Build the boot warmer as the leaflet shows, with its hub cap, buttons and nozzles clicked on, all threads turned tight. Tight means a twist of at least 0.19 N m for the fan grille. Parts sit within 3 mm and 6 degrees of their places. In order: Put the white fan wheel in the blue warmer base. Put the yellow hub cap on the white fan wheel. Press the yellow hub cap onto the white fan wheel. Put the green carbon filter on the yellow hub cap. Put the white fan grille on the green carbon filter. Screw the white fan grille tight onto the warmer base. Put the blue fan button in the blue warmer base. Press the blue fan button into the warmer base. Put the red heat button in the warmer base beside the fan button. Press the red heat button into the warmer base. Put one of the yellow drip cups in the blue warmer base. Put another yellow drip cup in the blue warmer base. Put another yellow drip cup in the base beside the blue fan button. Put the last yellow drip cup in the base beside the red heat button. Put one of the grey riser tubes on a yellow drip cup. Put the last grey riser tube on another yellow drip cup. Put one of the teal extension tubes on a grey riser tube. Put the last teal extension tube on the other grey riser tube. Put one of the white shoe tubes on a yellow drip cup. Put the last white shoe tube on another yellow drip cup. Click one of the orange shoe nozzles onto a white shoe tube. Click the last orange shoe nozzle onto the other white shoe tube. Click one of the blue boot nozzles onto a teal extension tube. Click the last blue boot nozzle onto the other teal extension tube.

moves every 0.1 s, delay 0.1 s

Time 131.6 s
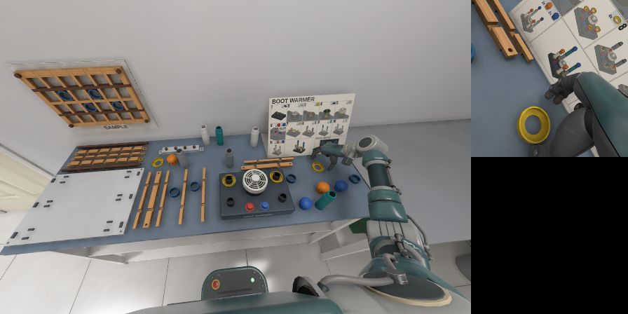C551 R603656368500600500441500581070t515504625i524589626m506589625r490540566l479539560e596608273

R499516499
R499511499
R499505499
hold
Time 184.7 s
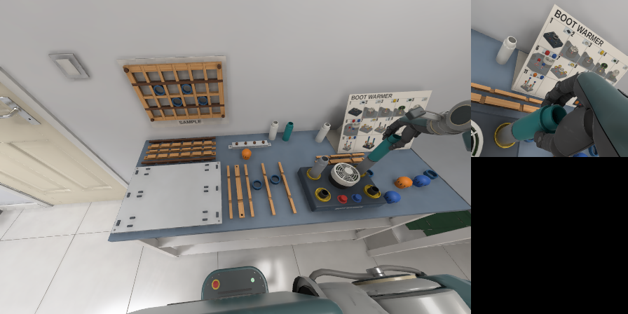C551 R639604353500600500525500597031t516523624i524569625m506570625r490540560l479539555e620578252

R499511498t504541482i497479493m499479491l500501498
R500509498t504542481i497478492m499478491r500501498l500501498
hold
Rr499501499l500501499
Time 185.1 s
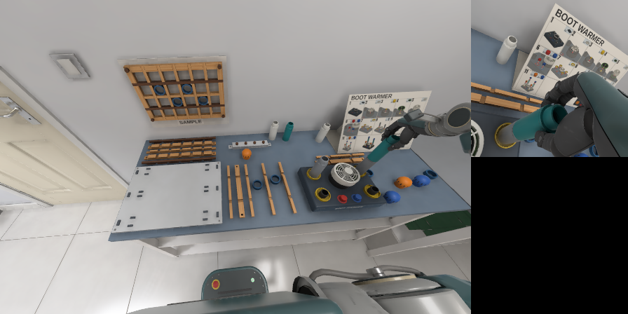C551 R639605354500600501525499597030t515524624i524569625m505569625r490541557l479540552e620579252

hold
R499508499t503533488i497484495m500483494r500501499
R499504499t501512498i499494499m500494499r501500500
R499500499t500499500i500501500m500501500l500499500
R499500499t500499500i500501500m500501500
Rt500499500i500502500m500502500
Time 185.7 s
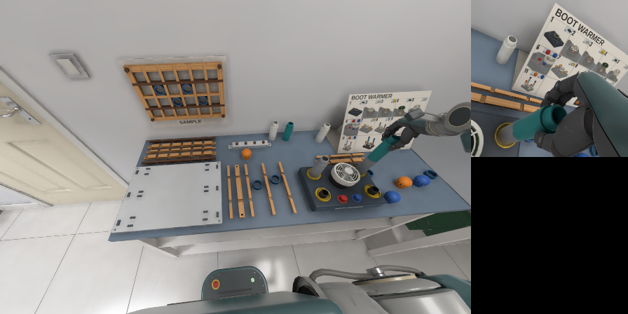C551 R639604354500600500525500597032t515522624i525569625m505570625r491541557l478541552e620578252

Rt500499500i500502500m500502500
R498496498t500495500i500506500m500506500r500499502l501500502
R499481498t500491500i500510500m500509500r499499502
R498467499t500493500i499507500m501507500r499499506l501499505
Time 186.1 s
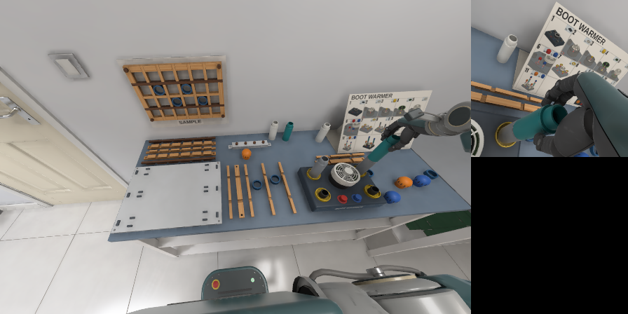C551 R639605353500600499525501597037t515520624i525572625m505573625r491541557l478540552e620578252

R496467501500501500500t500497500m501503500r500500504l500499503
R492478503r500500503
R486486508500502500500r500500502l500500502
R479491514500503500500
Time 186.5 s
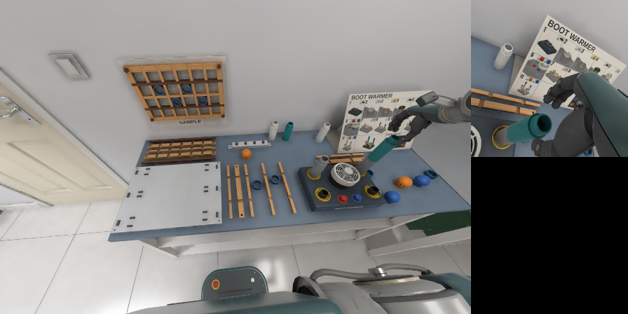C551 R638593354500600499526501596052t515513624i524580625m506580625r490540562l479539556e621571254

R477497516500503500500r500500502
R479504514500503500500r500500502l500500502e501481507
R478511514501504500500r500500502e496511514
R471518521501505500500e489537527
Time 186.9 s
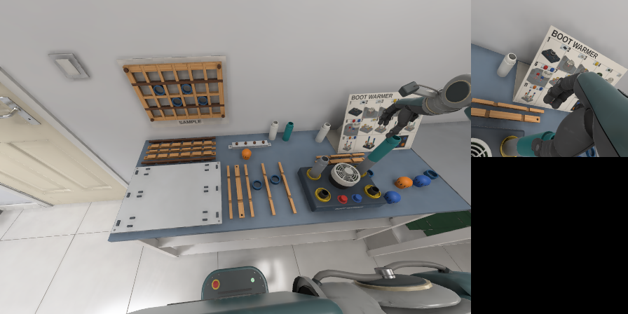C551 R630592360500600499530501595052t515513624i524580625m506580625r490540565l478539558e623560256

R464524528500505500500
R460524533500505500500
R461523533500505500500
R462522532500505500500
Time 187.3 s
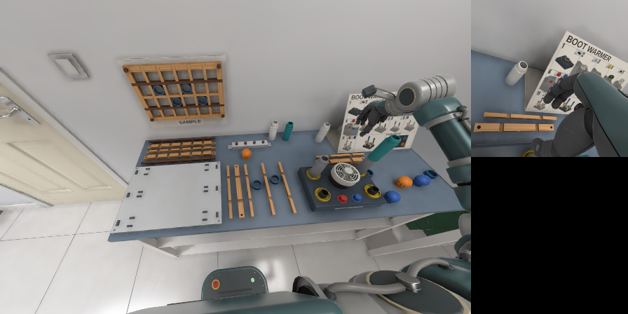C551 R616601371500600499537501593052t515513624i524580625m506580625r490540566l478539560e616575269

R464522533501506500500
R465522535501506500500
R465522536500505499500
R465521536500505499500
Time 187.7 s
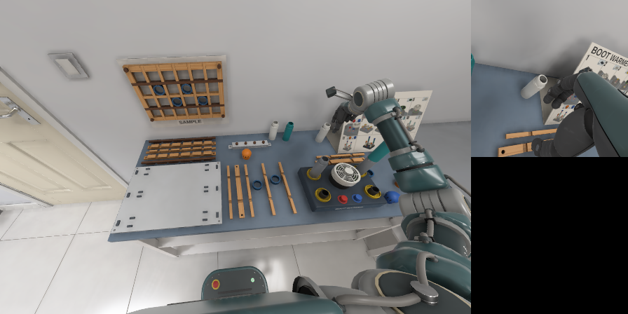C551 R602610385500600500544500590052t515513624i524580625m506580625r490540566l478539560e605585284

R465521537501505500500
R466521538501505500500
R467520538500505500500
R467520539500505499500
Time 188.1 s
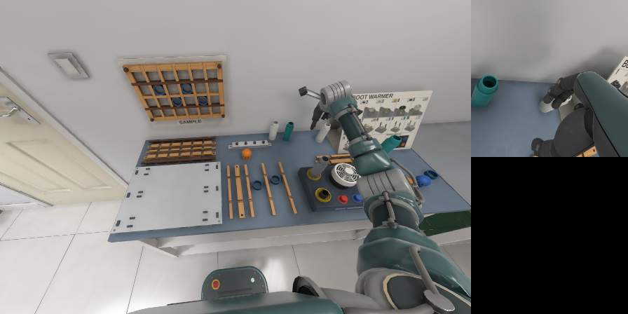C551 R588619401500600499550501586052t515513624i524580625m506580625r490540566l478539560e590589299

R468519538501504499500
R472517533501504500500
R479512524501503500500
R489506512
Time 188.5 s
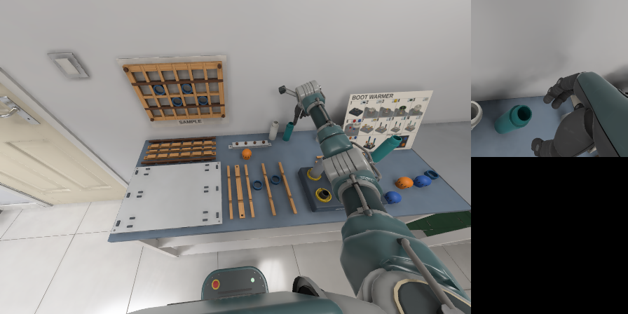C551 R576626415500600499555501584052t515513624i524580625m506580625r490540566l478539560e571585313

hold
hold
hold
hold
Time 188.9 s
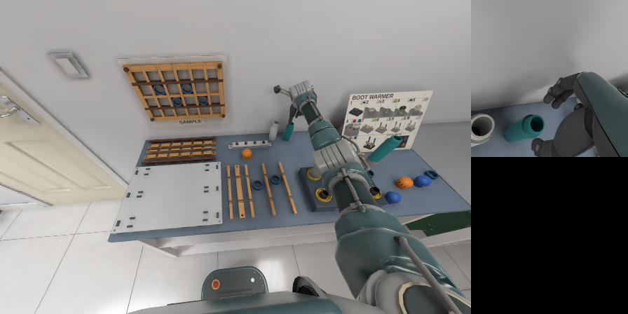C551 R572629420500600499557500582052t515513624i524580625m506580625r490540566l478539560e566583316

R498511498
R498522498
R499528497
R500525498
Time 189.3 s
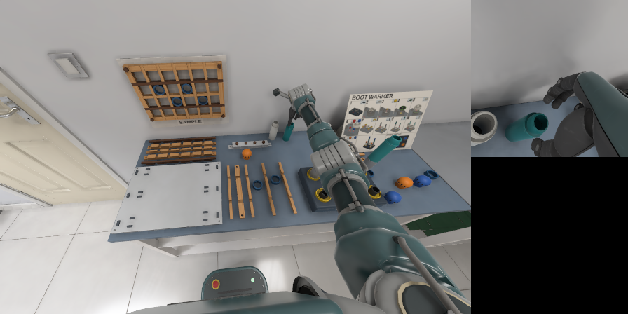C551 R572633420500600499557500582052t515513624i524580625m506580625r490540566l478539560e565584316

R500520498
R499512498
R499505498
R499501497
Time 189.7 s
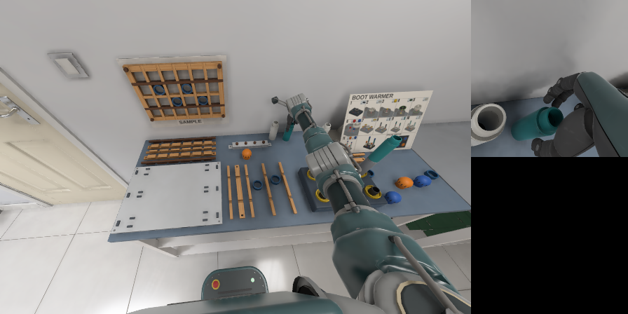C551 R572642420500600499557500583052t515513624i524580625m506580625r490540566l478539560e562586316

hold
hold
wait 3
R500498498
hold
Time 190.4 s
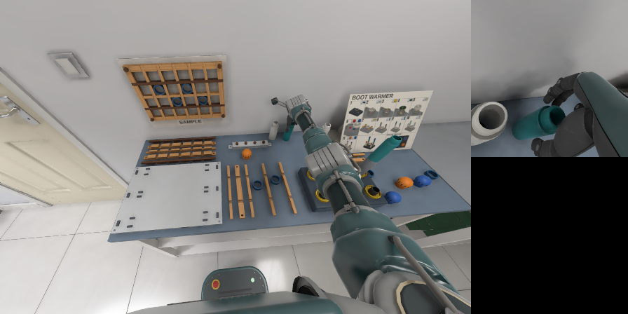C551 R572643420500600500557500582052t515513624i524580625m506580625r490540566l478539560e562586316

hold
hold
Rt500505500i500495500m500495500
hold
Rt500505500i500495500m500495500
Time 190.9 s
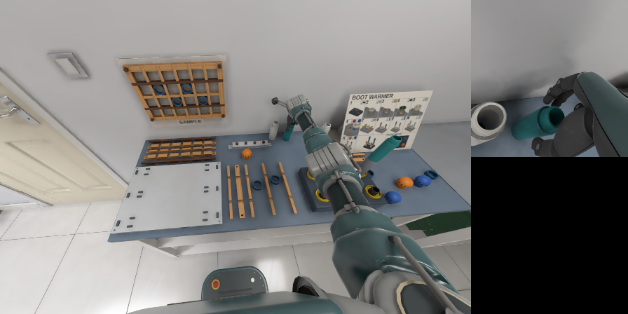C551 R572643420500600500557500582050t515514624i524579625m506579625r490540566l478539560e562586316

Rt500504500i500495500m500495500
Rt500504500i500495500m500495500
Rt500504500i500495500m500495500
Rt500504500i500495500m500495500
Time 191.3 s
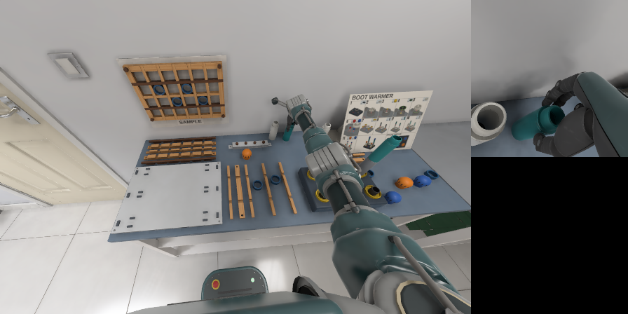C551 R572643420500600500557500582037t515520624i524572625m506572625r490540566l478539560e562586316

Rt500501500i499500500m500499500
Rt501518496i499493498m500493497r500500499l501500499
Rt503535488i498485495m499485493r500500497l501500497
Rt505545481i498478493m499479491
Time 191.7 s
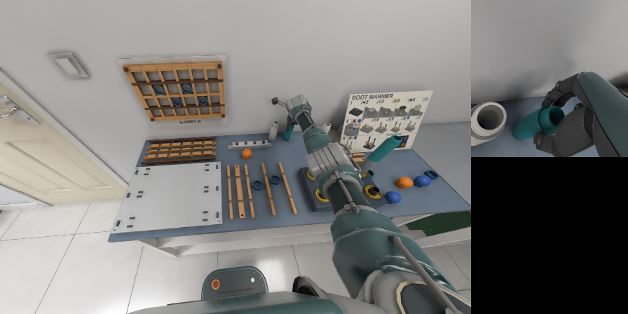C551 R572643420500600500557500582033t515522624i524569625m506570625r490540565l479539559e562586316

Rt505543481r500500497l501500497
R499494497t505543481i497477493m499477491r500500497
R499486495i496477492r500500497l500500498
R501478488501499500500m499477490r500500497l500500498
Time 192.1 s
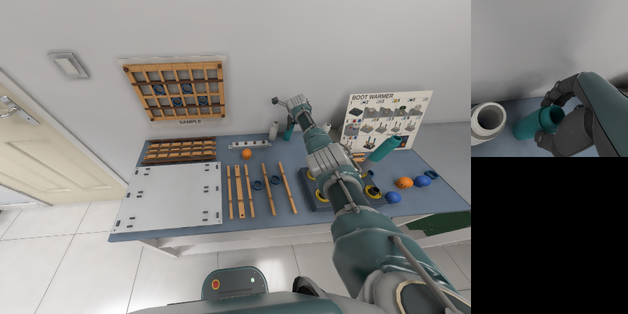C551 R572642420500600500556500583031t515524624i525569625m506570625r490540562l479539556e563586315

R504474476500497500500e535510480
R506472465500495500500r500501497l500501498e543513473
R507469458500494500500e544510470
R507467454500494500500
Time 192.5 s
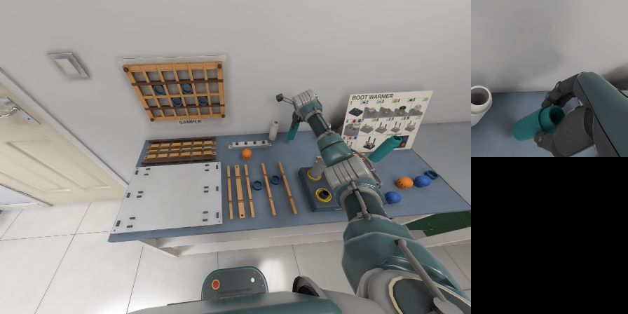C551 R574631410500600501553499585031t515523624i523569625m506569625r491540558l479540553e576591308

R507465454499494500500r499501499l500501499
R507465454499494501500
R507465454499493501500
R508466454499493500500r500501499l500501499
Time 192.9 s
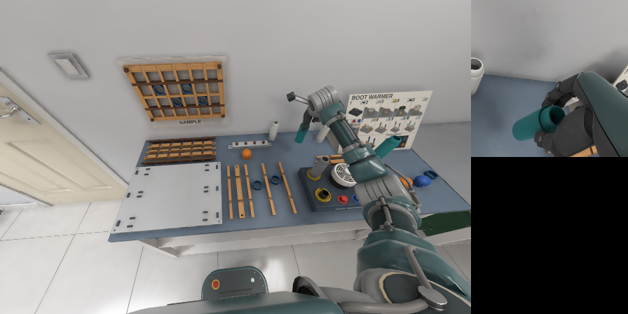C551 R577619394501600501546499589031t515523624i523569625m506569625r490541557l478541552e592593295

R508465454499494500500
R508466454499494500500
R508466454499493501500
R508467454499493501500
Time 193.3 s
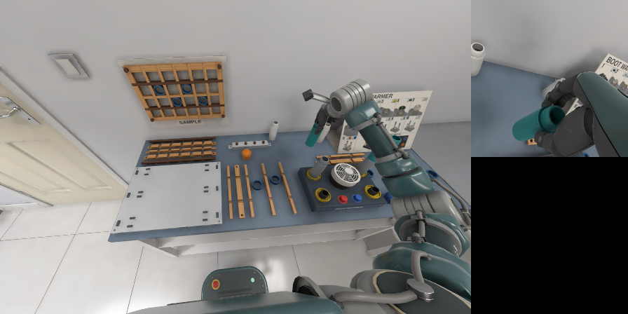C551 R582604373501600501537499593031t515523624i523569625m506569625r490542556l478542551e605588283

R508470454500494501500e529470462
R508475455500494500500
R507482461499495500500
R504489468499495500500e516473466
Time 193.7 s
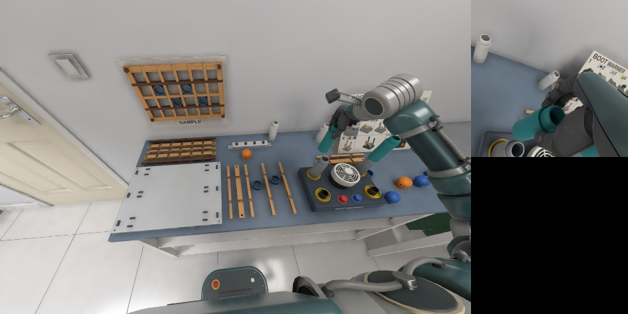C551 R585593355501600501529499596031t515523624i523569625m506569625r490542556l478542551e617577267

R501494481
R500497492
hold
hold
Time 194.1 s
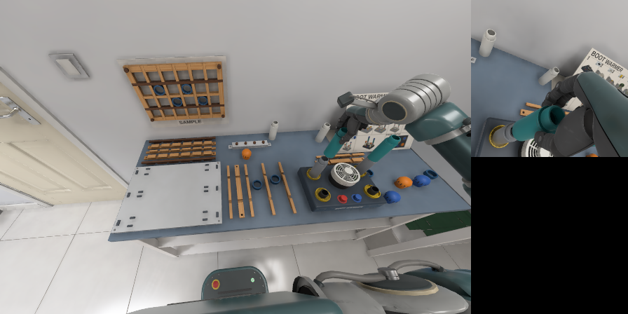C551 R587591349500600500526500597031t515523624i523569625m506569625r490542556l478542551e621569258

hold
hold
Rt504543481i498477492r500501500
R498500500
hold
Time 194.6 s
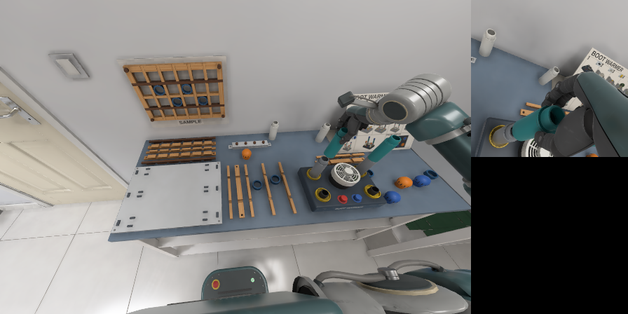C551 R587591349500600500526500597031t515523624i524569625m506569625r490542556l478542551e621569258

hold
hold
R498511499501500501500
R498522498
R499522498
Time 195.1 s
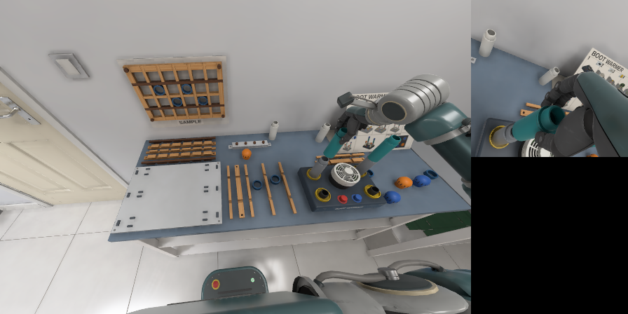C551 R587592349500600500526500597030t514523624i524568625m506569625r490543556l478542551e621570258

R499513499
R498509500
R498509499
R499510499
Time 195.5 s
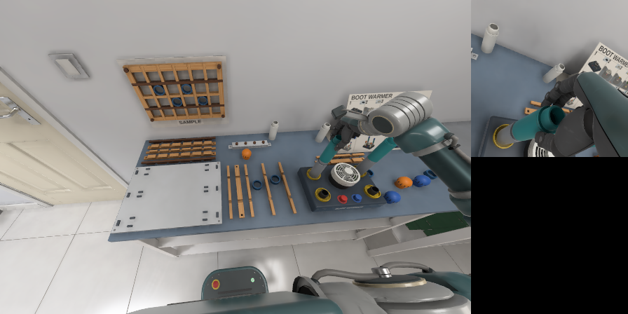C551 R586599349499600501526499597030t514523624i524568625m506569625r490543556l478542551e620575256

R499511499500500500500
R499512499
R499512499
R499511499
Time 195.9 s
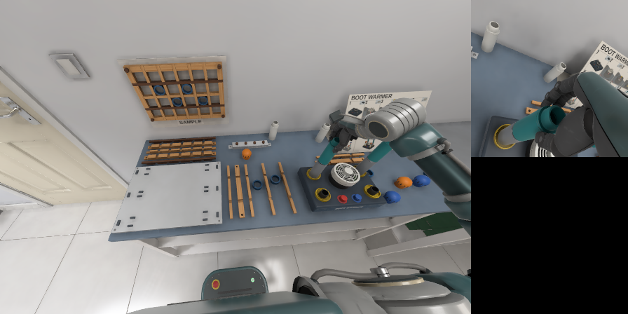C551 R587602349499600502526499597030t514523624i524568625m506569625r490543556l478542551e620577255

R499511499
hold
Rt506544480
hold
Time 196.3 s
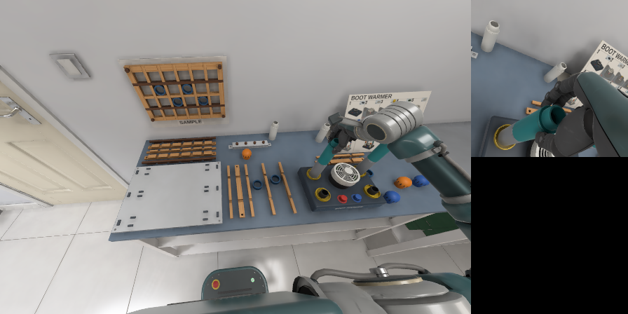C551 R587604350499600502526498597030t514523624i524568625m506569625r490543556l478542551e620578255

hold
R498505499t503524493i498489497m500488496
R498500499t500499500i500499500m500499500
R498500499i500501500m500501500
Rt500499500i500501500m500501500
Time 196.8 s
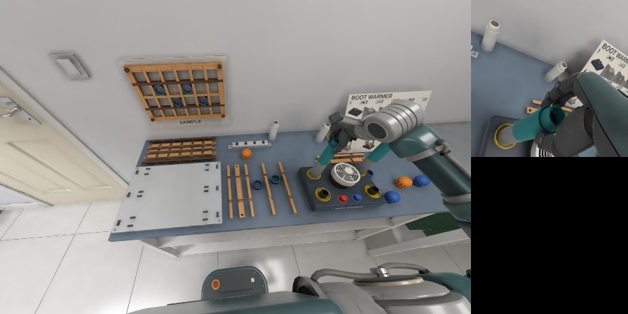C551 R587603349499600501526499597034t514521624i524569625m506570625r490543556l478542551e620577255

R498500498t500499500i500502500m500502500
R498497498t500499500i500503500m500502500
R499482499t501493500i500509500m500509500r500499502l501498502
R499467501t501492500i500510500m500510500r500498506l500499503
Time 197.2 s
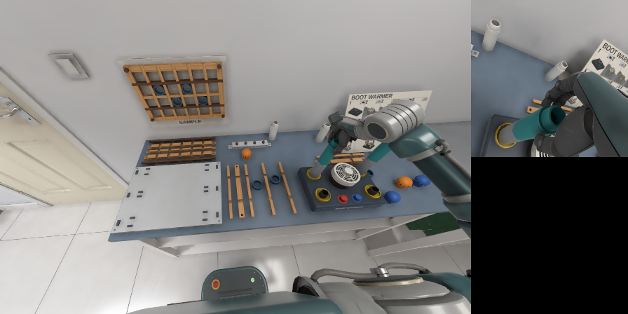C551 R586603349499600501526499597038t514519624i524572625m506573625r490543556l478542551e620577255

R496467504500501500500t501494500i500506500m500507500r500499505l501498506
R493478508500502500500t501498500m500501500r500499503l500499504
R490486515500503500500r500500502e491509527
R487489521500504500500t500501500r500500502l500500502e484523536
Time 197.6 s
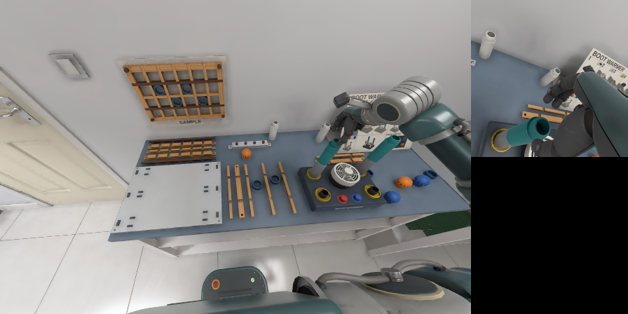C551 R585592352500600501528499596053t515512624i524580625m506581625r490541562l478540557e621570260

R484497524500504500500r500500502
R483505525500504500500r500500502
R482516529500505500500r500500502l500500501
R480524534500506500500
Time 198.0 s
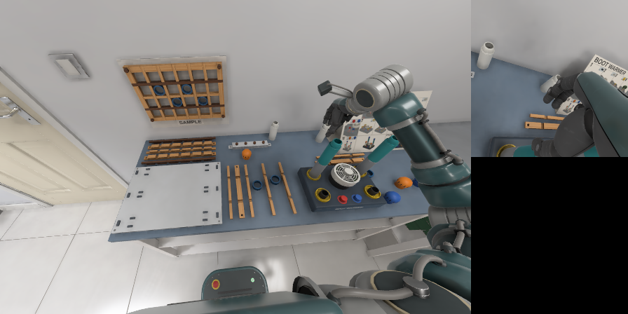C551 R579592362499600500533500594052t515513624i524580625m506581625r490541564l478540558e613579274

R478529538500506499500r500499501
R478530540501506499500
R479528541501506500500
R480528542501506500500l501499501
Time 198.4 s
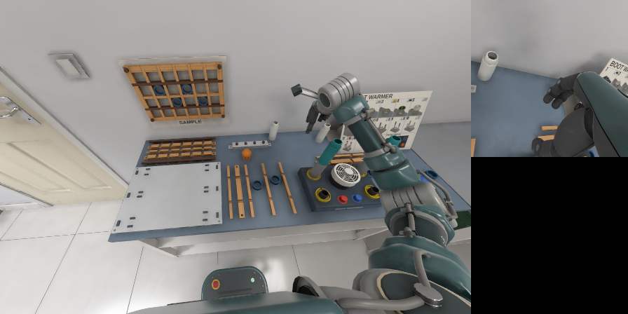C551 R571602376500600500540500592052t515513624i524580625m506581625r490540566l478540559e601588288

R480527543501506500500
R480527544501506499500
R481525544500505499500
R481525545500505500500
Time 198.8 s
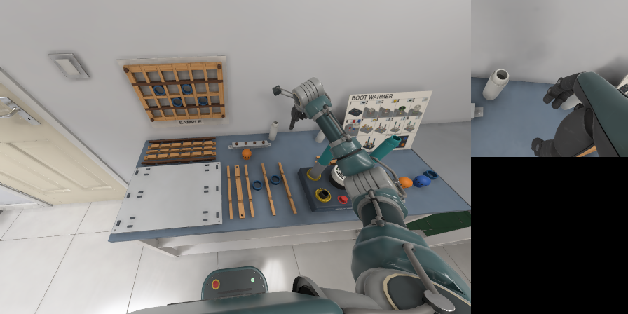C551 R562615396500600500548500588052t515513624i524580625m506581625r490540566l479539560e587592300

R482525546501505500500
R482525546501506500500
R484522540501505500500
R487517532501504500500
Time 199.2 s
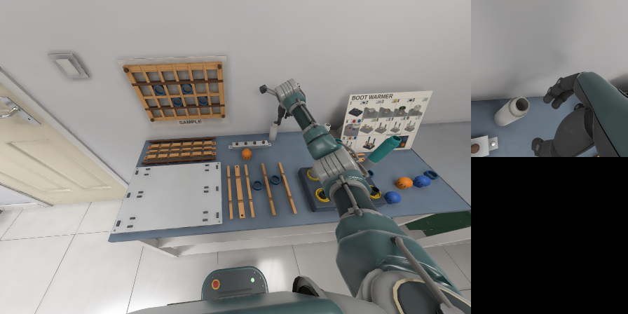C551 R555625415500600499554501584052t515513624i524580625m506581625r490540566l479539560e568589313

R493510518
R498503506
R501500499
hold
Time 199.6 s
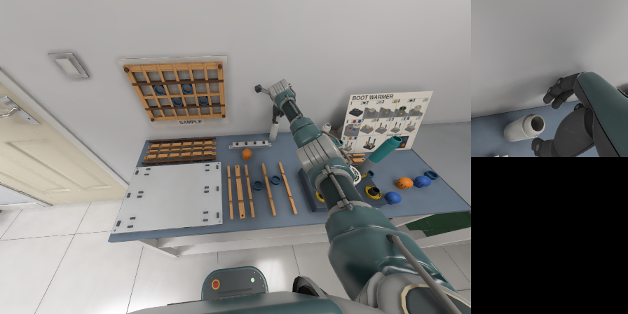C551 R552629422500600499556501583052t515513624i524580625m506581625r490540566l479539560e556582319

hold
hold
R498512497501504500500
R498523497501507500500
R498529497500506500500
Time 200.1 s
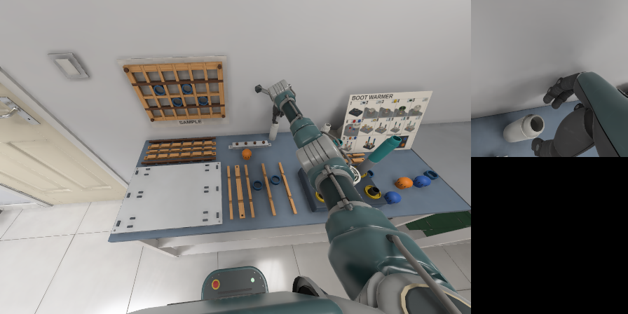C551 R552630422500600500558500581052t515513624i524580625m506581625r490540566l479539560e555583319

R499524498
R499519497
R500513497
hold
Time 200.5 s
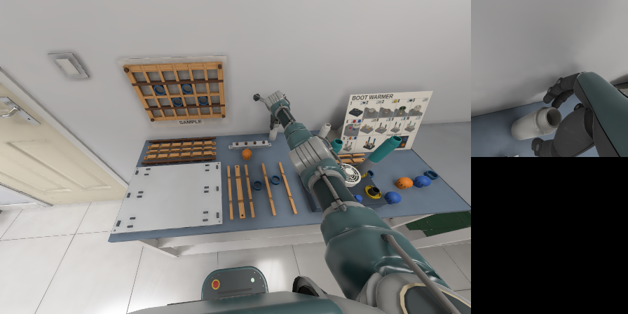C551 R552641421500600500562500578052t515513624i524580625m506581625r490540566l479539560e551584319

R499501497
hold
hold
hold
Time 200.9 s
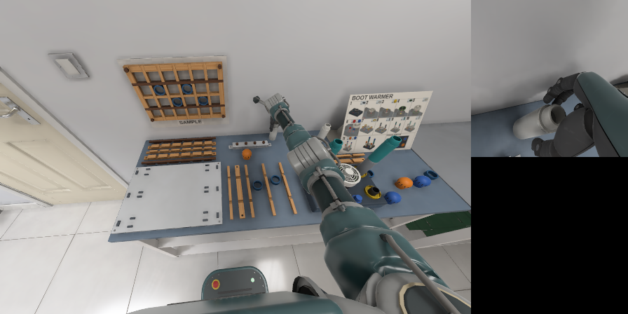C551 R552643421500600500562500578052t515513624i524580625m506581625r490540566l479539560e550585319

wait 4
Rt500505500i499495500m500495500
hold
Rt500505500i500495500m500495500
Rt500504500i500495500m500495500
Rt500504500i500495500m500495500
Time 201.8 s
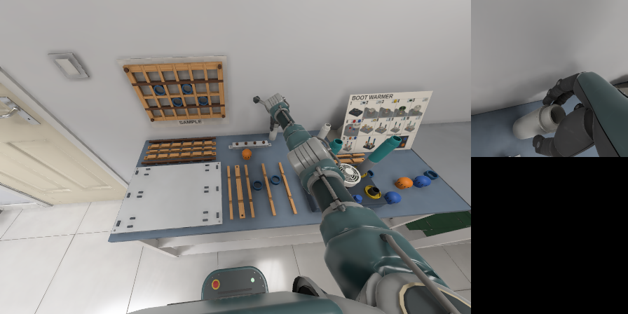C551 R552643421500600500562500578042t515518624i524575625m506576625r490540566l479539560e550585319

Rt500504500i500495500m500495500
Rt500504500i500495500m500495500
Rt500501500i500499500m500499500
Rt501514497i499494498m500494497r500501499l500501499
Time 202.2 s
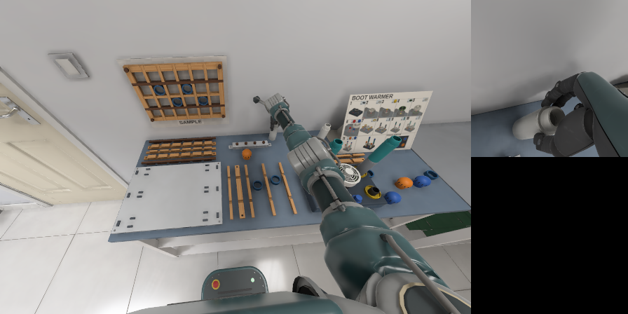C551 R552643421500600500562500578035t515520625i524570626m506571626r490540566l479539560e550585319

Rt502528492i498488496m500488495r500500497l500500497
Rt504537487i498483495m499483493l501500497
Rt504535487i498483495r500500497l501500497
R499493496t504535487i498481495m500482494r500500497l501501497
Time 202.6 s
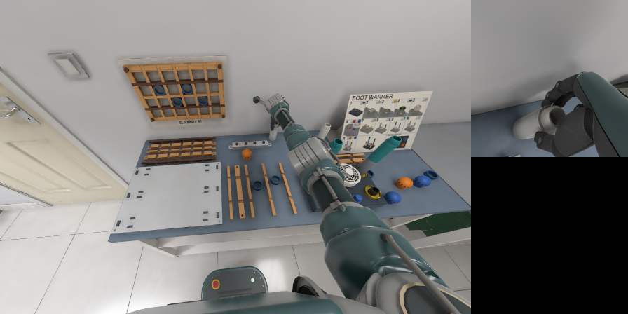C551 R552643421500600500562500578031t515523624i524569625m506570625r490540563l479539557e550585319

R499484494m500482493r500500497
R499476488500498500500r500500497l500500498
R499472478500495500500r500500497l500500498
R498472468500492500500
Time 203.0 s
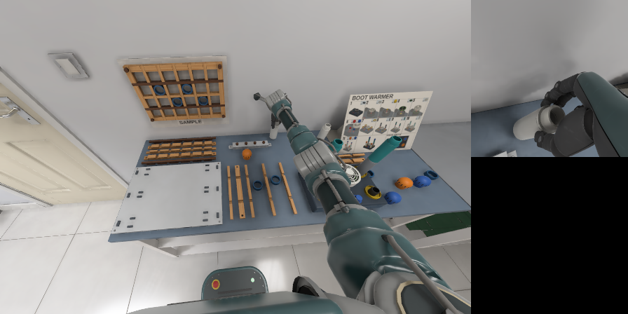C551 R552637418500600500561500579030t515524624i525569626m506570625r491540559l479540554e555587317

R498473459500491500500
R497474453500489500500i497481494r499501499l500501499e543515474
R498475450500488500500e543510473
R500475449499487500500
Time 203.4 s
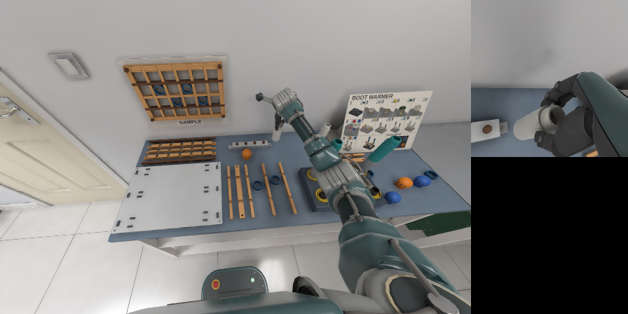C551 R551626402500600501549499587030t515524624i524569626m505570625r490540558l479540552e572595307

R502475449499487500500r500501499l500501499
R504475449499487500500
R506475450499487500500
R509474451499487500500r500502499
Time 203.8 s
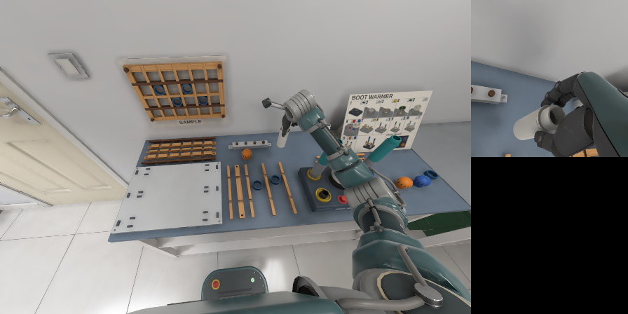C551 R553616382500600501533499594030t515524624i524569626m505570625r490541557l478542551e588597295

R512474452499487500500
R516475452499487500500e539480465
R519475454499488500500
R522475455499488501500
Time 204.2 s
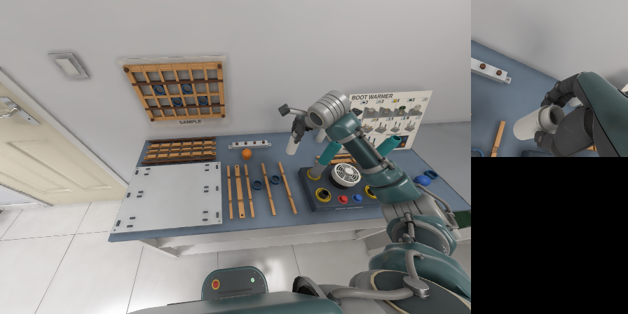C551 R559606362501600501516499599030t515524624i524569626m505570625r490543556l478542551e603592283

R524475458500487501500
R525476460500488500500e534455448
R522479467500490500500e522470455
R518483473499491500500e507502468
